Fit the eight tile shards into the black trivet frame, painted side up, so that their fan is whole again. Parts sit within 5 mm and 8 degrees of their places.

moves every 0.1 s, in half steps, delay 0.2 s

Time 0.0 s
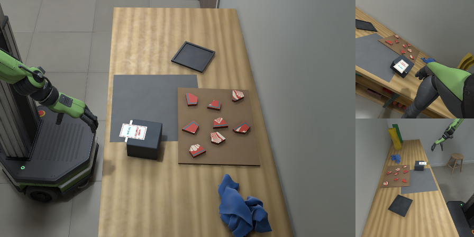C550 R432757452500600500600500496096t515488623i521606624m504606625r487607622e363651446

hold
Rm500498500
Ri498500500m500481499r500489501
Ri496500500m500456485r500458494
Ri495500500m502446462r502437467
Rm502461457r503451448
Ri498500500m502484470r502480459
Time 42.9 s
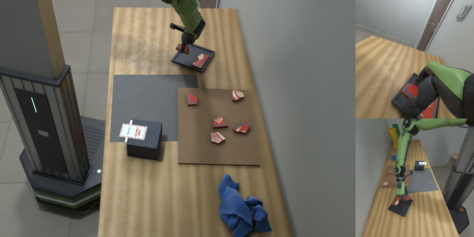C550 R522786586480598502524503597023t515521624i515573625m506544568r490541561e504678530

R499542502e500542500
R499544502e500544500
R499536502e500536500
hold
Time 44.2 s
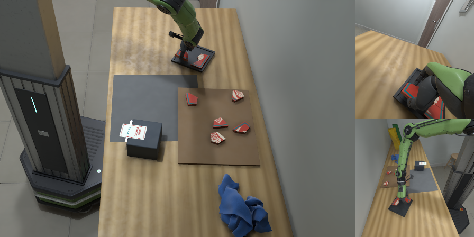C550 R521796586480598502526503597023t515521625i515573625m506544568r490541561e504688529

R497514501499500489500
R496514501499502489500
R498512499501502490500
R498508499502502492500
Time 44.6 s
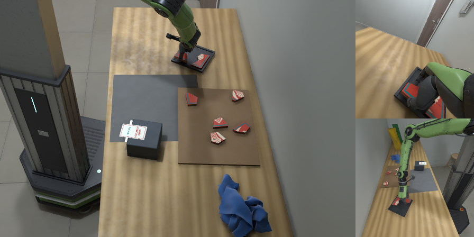C550 R521798586484599503527502596023t515521625i515573625m506544568r490541561e502690527

R500506500502502494500
hold
hold
hold
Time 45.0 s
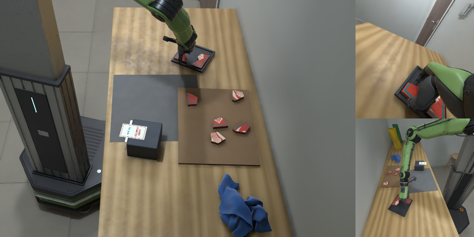C550 R521800586490599503528500596023t515521625i515573625m506544568r490541561e500693525

R500502500501496498500
R500502500501494496500t500504499i500497500
Rt500501500i500499500
Rt499499500i500501500
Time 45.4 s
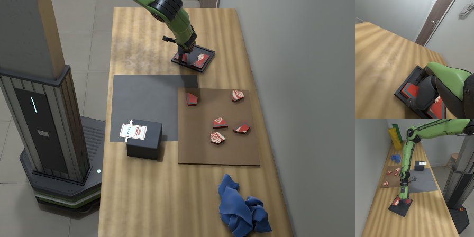C550 R521800586491600503528500596023t516521625i515573625m506544568r490541561e500693525

Rt499498500i500502500
Rt499497500i500502500
hold
Ri500499500
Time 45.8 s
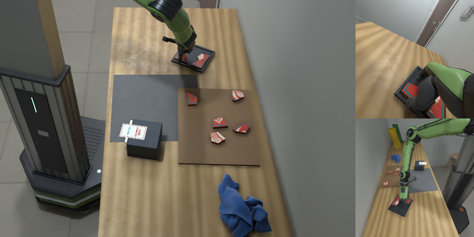C550 R521800586492600503526499597024t516520625i515574625m506544568r490541561e500693525

R501498498499498504500i500499500
R501492498500498508500
R502484501498498512500t500498500
R504476501499498516500t500499500i500501500m500500502r500500502
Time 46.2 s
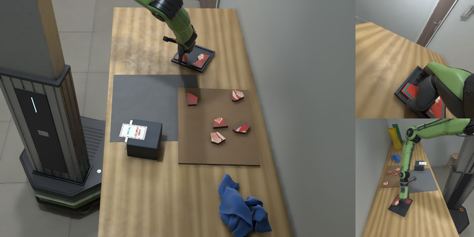C550 R521800586491600502525500597027t515518625i515575625m506544568r490541561e501693526

R504470499502498521500m500499504r500499503
R504468499503498524500t500501500m500499505r500499504
R503478499501498517500
hold
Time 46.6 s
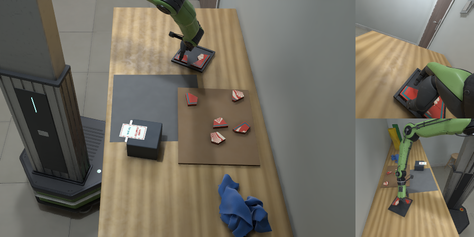C550 R521795586478597503524503597028t515517625i515575625m506543571r490540563e504688530

Rr500500501
hold
hold
R500494500
R500484500e500486500
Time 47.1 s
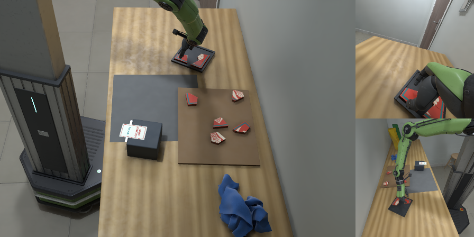C550 R521793586473596502523504597027t515518625i515576625m506543573r490540566e505686531

R500482500m500501501e500482500
hold
hold
R500500500
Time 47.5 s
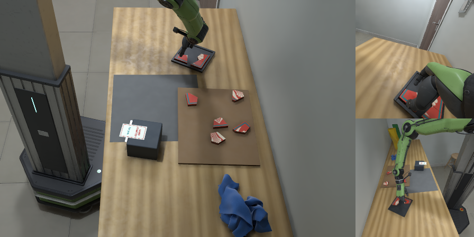C550 R521790586473596502523504597027t515518625i515576625m506544574r490540566e505684532

hold
hold
R503494497502494501500t500495500i500505500
R509490490504488501500t500487500i500513500
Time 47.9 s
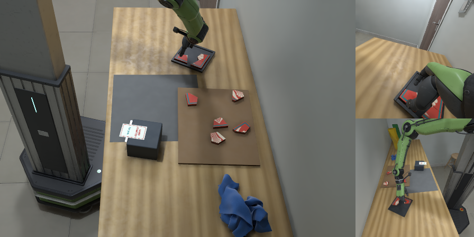C550 R521791586472596502522504597027t515518625i515576625m506544574r490540566e505684532

R515486478504482499500t500487500i500513500
R521486465505478497500
R527486441506472494500
R529490421507470490500
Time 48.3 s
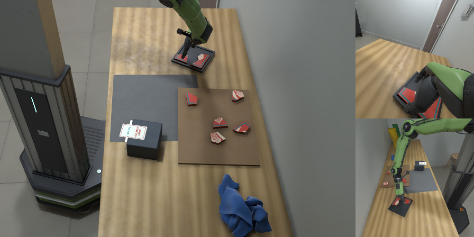C550 R524788583472596502513502599045t515506625i515588625m506544574r490540566e505683532

R527494408508470488500
R522494402507472485500
R519496399507476485500
R514496400507478483500
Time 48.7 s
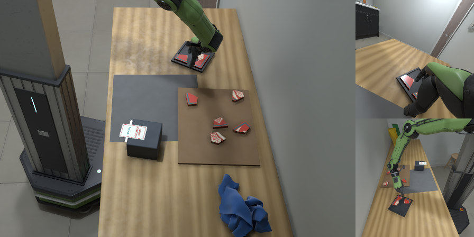C550 R530787566479598502492496600048t515504625i515590625m506544574r490540566e504684529

R509498398505478483500
R502498398504480480500
R495506400505482478500
R489516407505484476500
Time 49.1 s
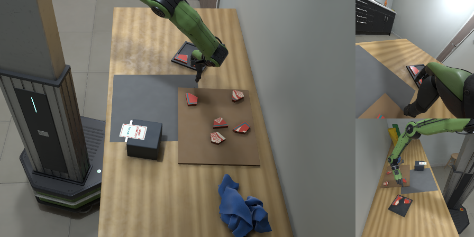C550 R533786546491599504475493597048t515504625i515590625m506544574r490540566e500687523

R483528426505488478500
R483532448504492480500
R485528468501494484500
R489518480499496489500
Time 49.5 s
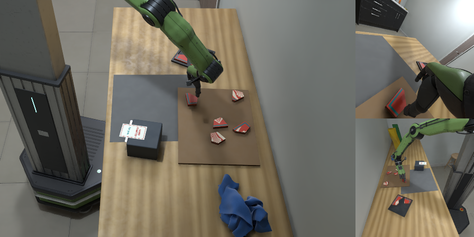C550 R532789530505600508466494594048t515504625i515590625m506544574r490540566e494690516

R493508489500500494500
hold
R500500500500500500500
hold
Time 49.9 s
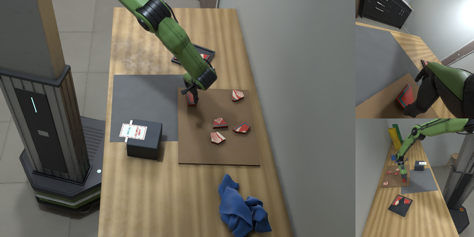C550 R530793524513599509463497593048t515504625i515590625m506544574r490540566e491693512

hold
hold
hold
R496514501500500494500
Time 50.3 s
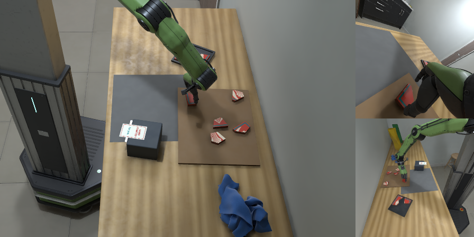C550 R530794524513599509463496593048t515504625i515590625m506544574r490540566e491693512

R494528500500502487500
R494532500500502485500
R496526501502502488500
R498518499500502492500
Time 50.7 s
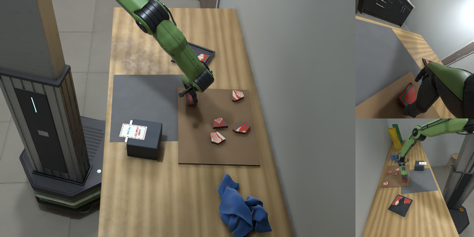C550 R529797524518598509463498593048t515504625i515590625m506544574r490540566e490695512

R500512500500502494500
R500506500
hold
hold
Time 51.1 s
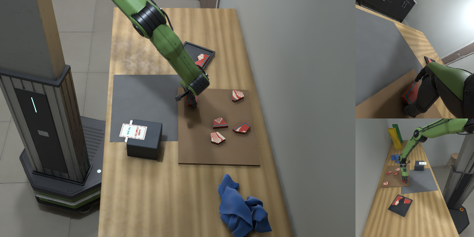C550 R529801524523597509464500593048t515504625i515590625m506544574r490540566e487698511

Rt500503500i500496500
Rt500504500i500495500
Ri500495500
Rt499503500i500495500
Rt499503500i500499500
Rt500501500i500498500
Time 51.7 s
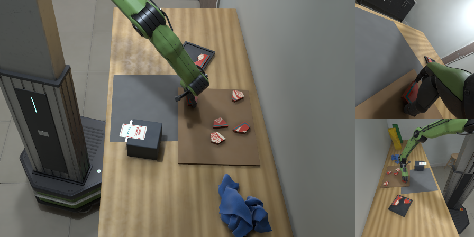C550 R529801524523597509464500593043t515507625i515586625m506544574r490540566e487698511

Rt501503500i501496500m500500498r500500498
R500494500499500502500m500500497r500500497
R500488500499498504500t500504500i500495500m500500497r500500497
R500482500500498508500t500504500m500500497r500500497
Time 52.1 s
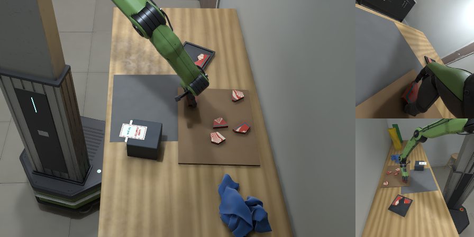C550 R529801524523597509464500593042t515507625i515584625m506544573r490540565e487698511

R501476503499498510500m500500497r500501498
R504470501500498513500r500501498
R502468501500498515500
R500478500
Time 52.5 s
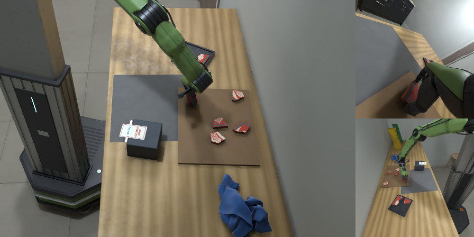C550 R529798524519598509463499593042t515507625i515583625m506544570r490540562e489695511

hold
hold
R500498500
R502496501
R514490509499502502500
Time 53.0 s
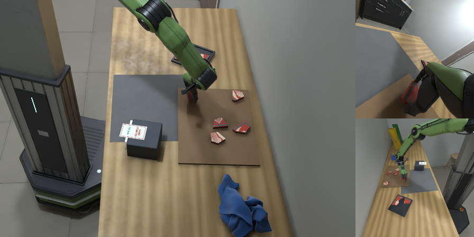C550 R529794524512599509462496593042t515507625i515583625m506544569r490541561e491693512

R528480519499504504500
R542468532498508506500
R553462544498510508500
R565462562498516508500
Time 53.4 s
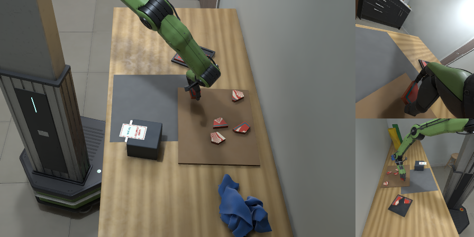C550 R533791527510599508464496593042t515507625i515583625m506544569r490541561e493692514

R571464574498522506500
R570474585497528503500
R566484590496534501500
R558498591497536497500
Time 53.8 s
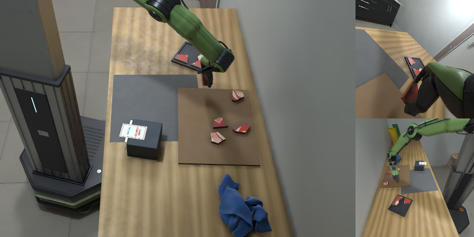C550 R546783540506600505477496597042t515507625i515583625m506544569r490541561e498690522

R547506590497538495500
R538512587498538493500
R531514583499538491500
R522516576499538489500
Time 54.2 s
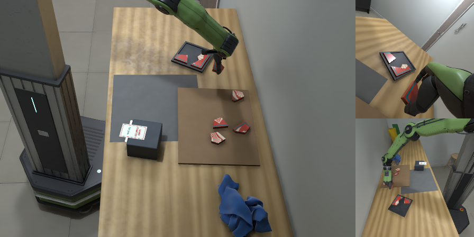C550 R557783558508600501503499600042t515507625i515583625m506544569r490541561e503687528

R514516569499536489500
R508512563499534489500
R505510558501534490500
R500508554502532488500
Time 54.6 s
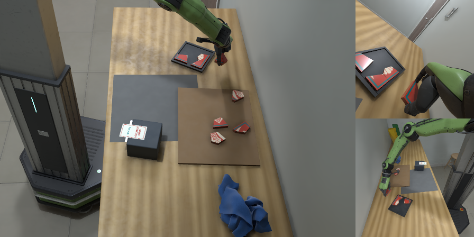C550 R562786573514599497529499596042t515507625i515583625m506544569r490541561e504686532

R495506551504532489500
R490502545504532487500
R486500540504534487500
R480498536504534487500
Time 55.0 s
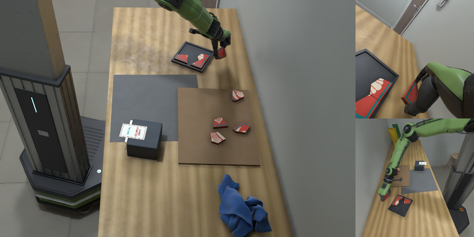C550 R562787584520598494550495586042t515507625i515583625m506544569r490541561e505687533

R477498535506532487500
R475498532505534489500
R472496529505536489500
R468496528505536491500
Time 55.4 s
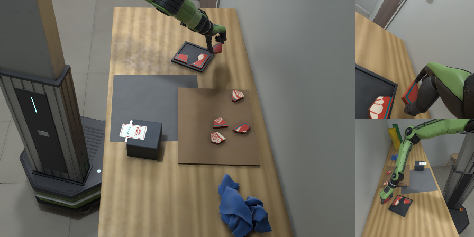C550 R558787591527596491568487572042t515507625i515583625m506544569r490541561e503691532

R466496527504536493500
R466496527503538497500
R467496525501540498500
R468498523499540502500
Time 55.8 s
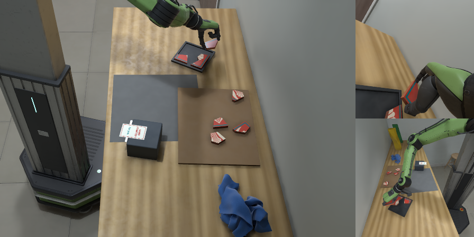C550 R552786597529595487584481551042t515507625i515583625m506544569r490541561e498702531

R468500522501538504500
R471504520500538506500
R471508518500538508500
R472514516499538510500
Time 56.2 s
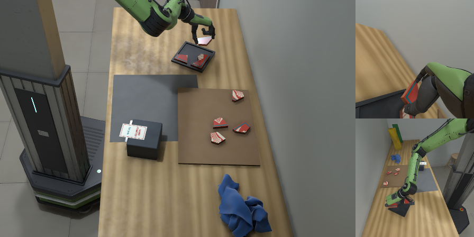C550 R546786601524595481594482529042t515507625i515583625m506544569r490541561e492716536

R472520514500536513500
R472524514500536513500
R475526513498534512500
R479522512498530512500
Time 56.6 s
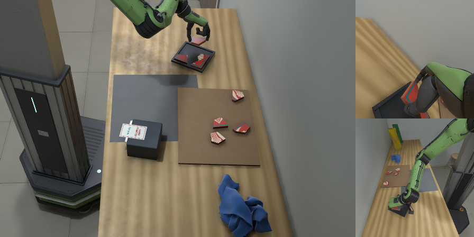C550 R539790605509597476600490499042t515507625i515583625m506544569r490541561e486727546

R482520509499524510500
R488514505500516506500
R491508501499510504500
R496504501499506502500
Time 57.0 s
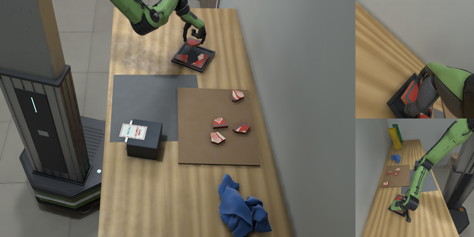C550 R534795607497597474598498480042t515507625i515583625m506544569r490541561e482732557

hold
hold
hold
R498504499
R496510499502500501500
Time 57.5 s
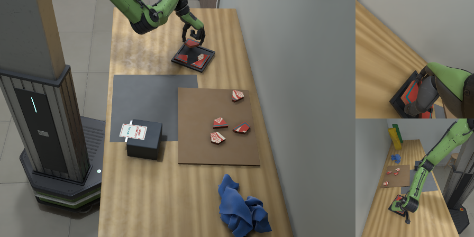C550 R533796607494597474597499476042t515507625i515583625m506544569r490541561e481733559

R496514499
R498514499502500501500
R498514499501500503500
R500514500
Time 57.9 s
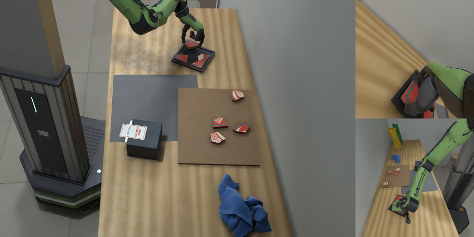C550 R533797607494597475597500476042t515507625i515583625m506544569r490541561e481733559

R499510502
hold
hold
R500500500
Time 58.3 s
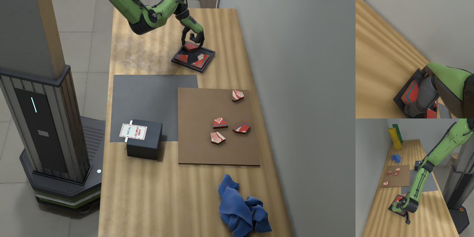C550 R533800607493597476597501476042t515507625i515583625m506544569r490541561e480734560

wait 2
Ri500497500
Rt500501500i500499500
Rt500499500i500501500
Rt500498500i500502500
hold
R500494500i500502500
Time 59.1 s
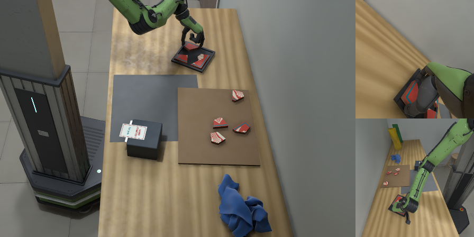C550 R533800607493597476597501476043t515507625i515584625m506544569r490541561e480734560

R500490500498500499500t500501500i500502500m500500503r500499503
R500482500t500501500m500500504r500499504
R497476501496500499500m500500504r500499504
R497470501496500499500
